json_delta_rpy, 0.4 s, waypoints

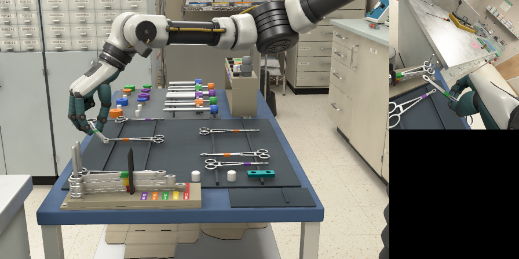R 463 -629 110, 0 0 -100, 99 -16 0, 7, tips 15 37 124, 23 58 125, 6 59 125, -10 42 56, -22 42 51. Base. Camera 942 283 426, -61 -73 -31, -77 64 -1

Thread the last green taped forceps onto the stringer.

{"arm": {"position": {"x": -20.0, "y": 19.0, "z": 18.5}, "rotation": {"roll": 0.3, "pitch": -0.1, "yaw": 35.7}, "grip": 0.00, "thumb": {"thumb_x": 1.9, "thumb_y": 15.3, "thumb_z": -5.4}, "index": {"index_x": -0.3, "index_y": -6.6, "index_z": -1.8}, "middle": {"middle_x": -0.5, "middle_y": -7.4, "middle_z": -3.1}, "ring": {"ring_x": -0.1, "ring_y": 0.2, "ring_z": -0.3}, "little": {"little_x": 0.7, "little_y": -0.8, "little_z": 0.8}}}
